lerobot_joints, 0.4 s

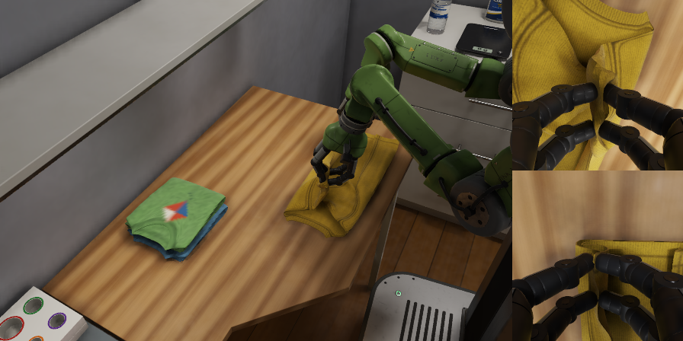R joints 4 -27 21 106 145 108 -31, 380 -222 43, 20 -2 -98, -97 13 -20, 0, tips 18 -9 145, 18 6 143, -18 7 144, -18 -8 144. L joints -38 -22 29 98 126 119 7, 379 35 77, 26 9 -96, 95 19 27, 0, tips 18 9 144, 18 -7 143, -18 -7 144, -18 8 144. Torso joints 784. Base. Camera 209 790 802, 31 -67 -68, -92 -39 -4
{"right_j1.pos": 4.2, "right_j2.pos": -27.0, "right_j3.pos": 21.5, "right_j4.pos": 105.9, "right_j5.pos": 145.0, "right_j6.pos": 107.7, "right_j7.pos": -31.0, "right_grip.pos": 0, "right_thumb_x.pos": 18.3, "right_thumb_y.pos": -9.1, "right_thumb_z.pos": 145.0, "right_index_x.pos": 18.4, "right_index_y.pos": 5.5, "right_index_z.pos": 143.5, "right_middle_x.pos": -18.4, "right_middle_y.pos": 7.4, "right_middle_z.pos": 143.8, "right_ring_x.pos": -18.4, "right_ring_y.pos": -8.0, "right_ring_z.pos": 144.4, "left_j1.pos": -38.3, "left_j2.pos": -22.1, "left_j3.pos": 29.4, "left_j4.pos": 98.2, "left_j5.pos": 126.4, "left_j6.pos": 119.1, "left_j7.pos": 6.7, "left_grip.pos": 0, "left_thumb_x.pos": 17.6, "left_thumb_y.pos": 8.8, "left_thumb_z.pos": 144.2, "left_index_x.pos": 18.4, "left_index_y.pos": -7.3, "left_index_z.pos": 143.3, "left_middle_x.pos": -18.4, "left_middle_y.pos": -7.5, "left_middle_z.pos": 143.7, "left_ring_x.pos": -18.4, "left_ring_y.pos": 8.0, "left_ring_z.pos": 143.6, "t1.pos": 784.4, "forward.pos": 0.0, "left.pos": 0.0, "turn_left.pos": 0.0}

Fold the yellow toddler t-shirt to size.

{"right_j1.pos": 3.6, "right_j2.pos": -29.2, "right_j3.pos": 20.1, "right_j4.pos": 108.0, "right_j5.pos": 146.6, "right_j6.pos": 103.3, "right_j7.pos": -28.5, "right_grip.pos": 0, "right_thumb_x.pos": 18.3, "right_thumb_y.pos": 19.7, "right_thumb_z.pos": 126.1, "right_index_x.pos": 18.4, "right_index_y.pos": -31.3, "right_index_z.pos": 115.7, "right_middle_x.pos": -18.4, "right_middle_y.pos": -30.4, "right_middle_z.pos": 116.0, "right_ring_x.pos": -18.4, "right_ring_y.pos": 31.9, "right_ring_z.pos": 115.2, "left_j1.pos": -42.6, "left_j2.pos": -24.4, "left_j3.pos": 26.9, "left_j4.pos": 100.8, "left_j5.pos": 124.6, "left_j6.pos": 117.2, "left_j7.pos": 19.1, "left_grip.pos": 0, "left_thumb_x.pos": 18.1, "left_thumb_y.pos": -18.3, "left_thumb_z.pos": 127.1, "left_index_x.pos": 18.4, "left_index_y.pos": 29.5, "left_index_z.pos": 116.5, "left_middle_x.pos": -18.4, "left_middle_y.pos": 30.5, "left_middle_z.pos": 115.8, "left_ring_x.pos": -18.4, "left_ring_y.pos": -29.8, "left_ring_z.pos": 116.6, "t1.pos": 784.4, "forward.pos": 0.0, "left.pos": 0.0, "turn_left.pos": 0.0}
